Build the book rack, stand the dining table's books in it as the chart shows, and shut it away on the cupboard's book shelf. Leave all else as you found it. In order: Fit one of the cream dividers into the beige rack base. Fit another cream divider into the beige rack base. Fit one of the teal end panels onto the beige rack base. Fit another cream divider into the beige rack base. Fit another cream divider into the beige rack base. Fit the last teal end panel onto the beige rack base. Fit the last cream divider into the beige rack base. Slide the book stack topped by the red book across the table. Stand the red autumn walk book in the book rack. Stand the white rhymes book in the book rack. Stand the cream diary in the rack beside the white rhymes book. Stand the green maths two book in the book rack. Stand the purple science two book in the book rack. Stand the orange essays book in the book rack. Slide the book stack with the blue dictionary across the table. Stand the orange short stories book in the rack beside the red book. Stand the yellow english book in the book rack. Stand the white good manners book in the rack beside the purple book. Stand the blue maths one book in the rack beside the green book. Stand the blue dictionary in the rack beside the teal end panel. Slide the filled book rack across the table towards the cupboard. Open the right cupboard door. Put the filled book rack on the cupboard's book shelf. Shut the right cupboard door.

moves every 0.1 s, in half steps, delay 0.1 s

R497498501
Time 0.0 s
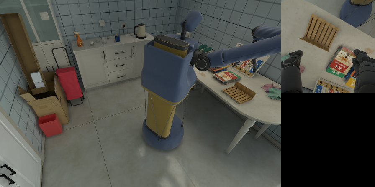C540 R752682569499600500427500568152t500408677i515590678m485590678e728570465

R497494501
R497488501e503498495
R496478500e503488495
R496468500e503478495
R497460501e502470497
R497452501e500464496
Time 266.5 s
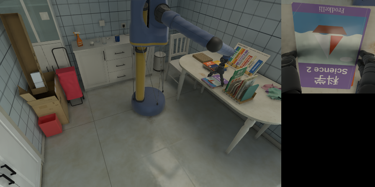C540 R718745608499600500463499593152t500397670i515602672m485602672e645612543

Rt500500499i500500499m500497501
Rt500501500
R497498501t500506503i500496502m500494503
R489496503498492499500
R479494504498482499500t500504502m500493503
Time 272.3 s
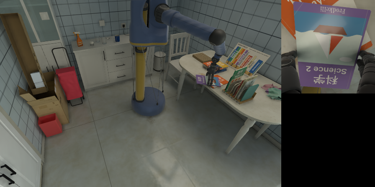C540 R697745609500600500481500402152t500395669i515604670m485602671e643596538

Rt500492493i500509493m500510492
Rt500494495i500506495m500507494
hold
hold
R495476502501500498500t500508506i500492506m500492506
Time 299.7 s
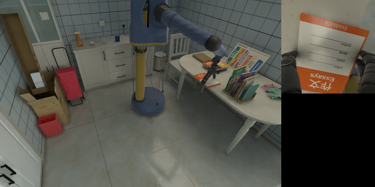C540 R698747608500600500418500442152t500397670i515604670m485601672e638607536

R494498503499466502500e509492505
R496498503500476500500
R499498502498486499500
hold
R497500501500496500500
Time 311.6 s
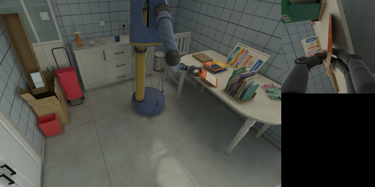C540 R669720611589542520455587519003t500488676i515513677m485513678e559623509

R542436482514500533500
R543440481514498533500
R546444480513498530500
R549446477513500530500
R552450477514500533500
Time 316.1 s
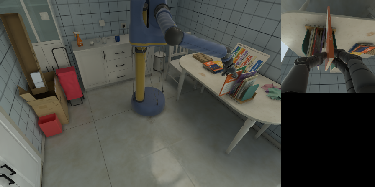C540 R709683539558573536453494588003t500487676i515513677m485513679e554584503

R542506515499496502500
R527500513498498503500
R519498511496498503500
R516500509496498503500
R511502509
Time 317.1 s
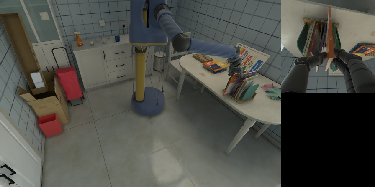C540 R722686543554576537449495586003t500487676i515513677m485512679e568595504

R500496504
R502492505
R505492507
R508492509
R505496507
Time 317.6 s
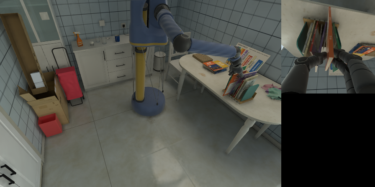C540 R723686544554576537449495586003t500487676i515513677m485512679e569595505

R500500504
R497500501
hold
hold
hold
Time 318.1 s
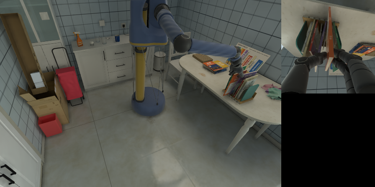C540 R724686544554576537449495586003t500487676i515513677m485512679e570596505

R498502503t500511496i500493498m500490496
Rt500499500i500499500m500499500
Rt500498500i500501500m500501500
Rt500497500i500502500m500502500
Rt500497500i500504500m500504500
Rt500492499i500509500m500509499
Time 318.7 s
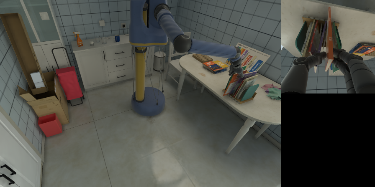C540 R724687544554576537449495586009t500484677i515515677m485515679e570596505

Rt500492500
Ri500504500
hold
Ri500500501
R479498488
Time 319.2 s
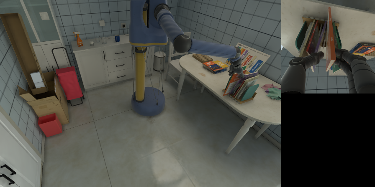C540 R724686544554576537449495586024t500476677i515522677m485523678e570596505

R445500467
R418504449t500505500i500495500m500495500
R410510447i500494500
R430534461503504495500t500505500i500494500m500495500
R459570484506508485500t500505500i500494500m500495500
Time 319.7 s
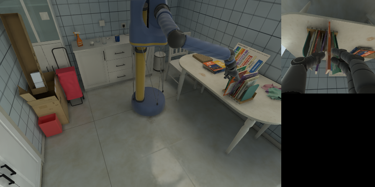C540 R708689534555575536449495586016t500480677i515518678m485519678e558587503

R477598501507510479500t500505500i500494500m500495500
R484606507508510474500t500505500i500494500m500495500
R484604507508512474500t500505500i500494500m500495500
R484604507508512474500t500505500i500494500m500495500
R485596506507512476500t500505500m500495500
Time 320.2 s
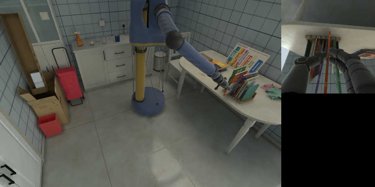C540 R703714533570561536456497590001t500488677i515510679m485512678e555589503

R489584508505510480500t500502499i500497499m500498499e530564508
R492564507503508483500t500509496i500493497m500493497
R496542507502506488500t500516493i500487494m500488495
R494528506501504494500t500520490i500484492m500484493
R496512503t500513494i500489495m500490496
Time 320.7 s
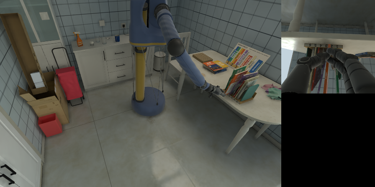C540 R701732534580549533462499593000t500495675i515505677m485505676e560602505

R499504502499502497500t500505498i500495498m500496499
Rt500499500i500499500m500501501
Rt500498501i500501500m500502501
Ri500501500
hold
hold
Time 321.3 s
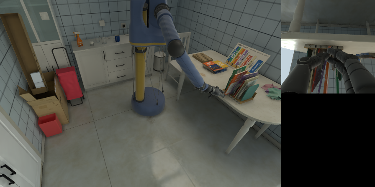C540 R701733534581548532463500593000t500493676i515506678m485507678e561604505

hold
Rm500499500
Ri500499500
Rt500501500
hold
Rt500501500
Rt500499500
Rt500499500m500500499
Rt500500499m500500499
Rt500501500i500499499
Rt500502500m500499500
Ri500498499
Ri500499499
Rt500500499i500499500m500499500
Rt500499500
Rt500500499
Rt500501500i500499499
hold
Ri500499499
R503500504
R516520512i500499500
R535536520
R547526522
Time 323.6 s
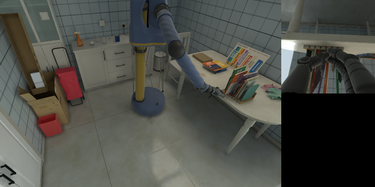C540 R703736535581548533463500593000t500493676i515506678m485507678e562606505

R550506521500500500500
R551494524
R548496525
R546496524
R541496521
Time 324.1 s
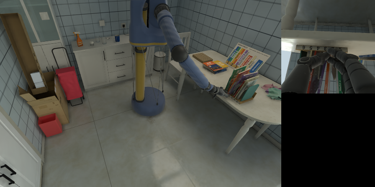C540 R717739541581548533463500593000t500493676i515506678m485506678e569615508

R527494513
R514496508
hold
hold
hold
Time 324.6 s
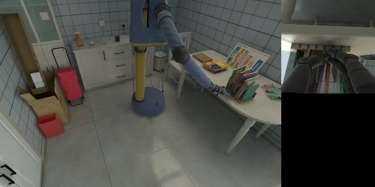C540 R722739543581548533463500593000t500493676i515506678m485506677e573618509

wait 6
R486490497
R469482494t500499500i500500499m500501501
R448466510497500505500t500492500i500507500m500508500
R439452539496500511500t500482500i500520500m500517500
R443448569493500517500t500477500i500526500m500522500
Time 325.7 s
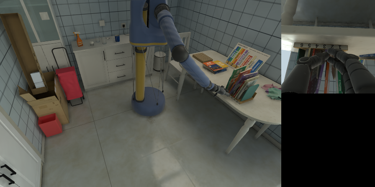C540 R716736543581550532463500593000t500491676i515508678m485508678e569614508

R452458593491498520500t500475501i500530501m500525501
R459464605493498521500t500471501i500526501m500530501
R462464607493498521500t500469500i500529500m500530500
R462464607492498523500m500523499
R462466607492496523500
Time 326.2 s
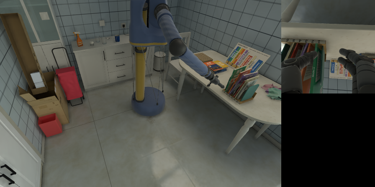C540 R704727562573563528463500593066t500455678i515544679m485543679e563602505

R472468611492498523500e534508505
R488470615491498525500
R509472618491498525500
R525478615491498525500
R537482613491498525500
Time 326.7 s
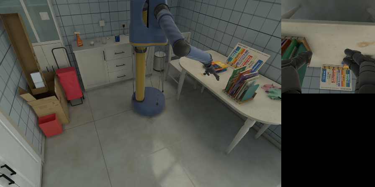C540 R698719593557579523462501592100t500438677i515560678m485560678e573606507

R546482611491498525500
R545484608492500523500e649550561
R545484608492500523500
R546482606490500522500
R546484606490500522500
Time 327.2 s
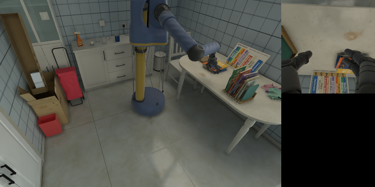C540 R707716620540590517460500592100t500438677i515560678m485560678e607620520

R544486605490500522500
R543486607490498522500e643508608
R544484610490498522500e638498617
R547482612490500522500e632494625
R546484611489500524500e629472630
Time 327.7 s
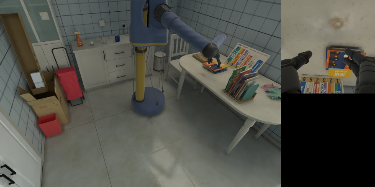C540 R718713647523597510459500591100t500438677i515560678m485560678e644625547

R546486611489500524500e624440630
R540484600491500520500e609420621
R532486582493500517500e584418603
R524488559496500511500e559434579
R518490542496500507500e540448559
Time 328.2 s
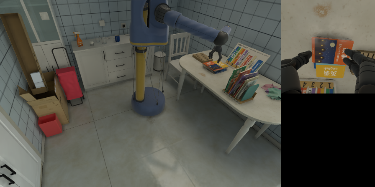C540 R728710671506600503459500591100t500438677i515560678m485560678e673610579

R509494526498500503500e525460537
R503496515e515472522
R501498507e508486511
R500496504
hold
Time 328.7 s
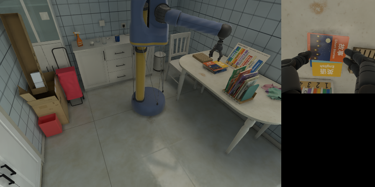C540 R732709679501600500459500591100t500438677i515560678m485560678e679599588

hold
R540510515501502498500t500508500i500494500m500494500e519476536
R582520530502504497500t500514500i500488500m500487500e534450570
R606524537503506495500i500488500m500487500e537466585
R605524534503506495500t500506500i500495500m500495500
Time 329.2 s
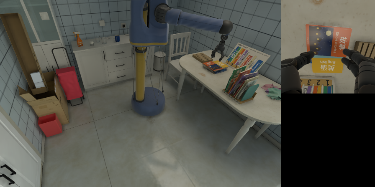C540 R742712683501600501460500592082t500448677i515553678m485552678e683594595

R602526530504508493500t500503500i500495500m500496500
R601526529502508492500t500504500i500496500m500496500
R600526531502506492500t500502500i500497500m500497500
R602524535502506492500t500505499i500496499m500496500
R600528534502506492500t500499500i500499500m500500501
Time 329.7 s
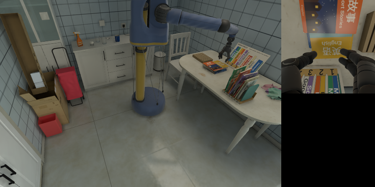C540 R770720691505600504466498594069t500454677i515546678m485546678e688597617

R596532533503506490500m500501500
R573546525502506492500m500501500
R547560515
R523570508
R504572505
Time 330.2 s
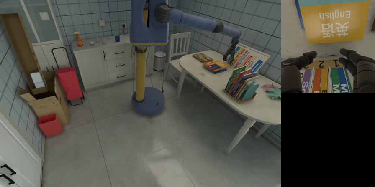C540 R789730698508599506470497595070t500453677i515545678m485545678e689608646

R490562497
R479548493
R467526486e497510452
R455510482
R440504476499502502500
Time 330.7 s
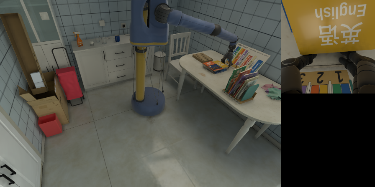C540 R786744696510599505470498595070t500453677i515545678m485545678e687616648

R427504470498502503500
R420504471497500505500
R419504468496500507500
R419504468496500507500
R420504466497500505500
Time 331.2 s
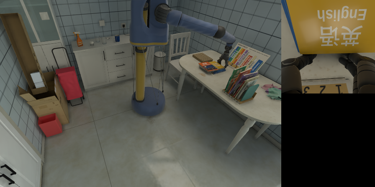C540 R769745689507600504471499596070t500453677i515545678m485545678e687614624

R417504464497500505500
R417504464
R414504465498500503500
R414504465
R414504465
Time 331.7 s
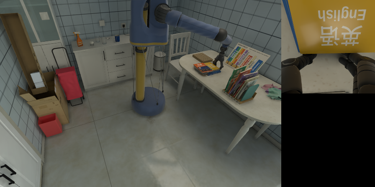C540 R749745680505600503473499596070t500453677i515546678m485545678e682614603

R414504465
R415504464
R417504464
R430504470
R444504477
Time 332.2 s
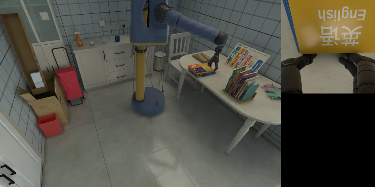C540 R730745671505600503473499596070t500453677i515546678m485545678e675614585

R466504488i500499501
hold
hold
R499462502e508474502
R503418502t500496500i500503501m500504500e511450497
